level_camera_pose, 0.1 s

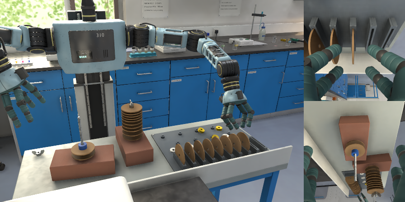R -362 310 653, 37 93 5, -14 0 99, 112, tips 19 -66 131, 19 66 131, -19 66 131, -19 -66 131. L 329 442 804, 16 85 -50, 95 0 31, 35, tips 18 25 131, 19 -26 131, -19 -25 131, -19 25 131. Base. Camera 534, 0 39 92, 100 0 0
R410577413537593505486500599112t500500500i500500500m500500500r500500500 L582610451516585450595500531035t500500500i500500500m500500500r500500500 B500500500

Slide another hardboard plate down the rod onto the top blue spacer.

R410578413 L582611450516585450595500531025t500495500i500505500m500504500r500496500
